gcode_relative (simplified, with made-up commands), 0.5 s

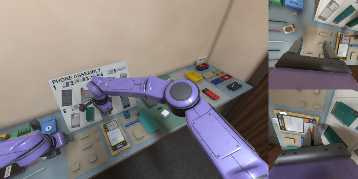R 566 38 895, 0 0 -100, 82 57 0, 11. L 456 224 909, 49 -3 -87, 22 -96 15, 70. Base. Camera 132 -19 1450, 73 -17 -66, -22 -97 0

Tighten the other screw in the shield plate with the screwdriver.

T1 G91 G1 X-1.3 Y-2.6 Z-1.2 A0.1 B-0.3 C51.4 S0.0
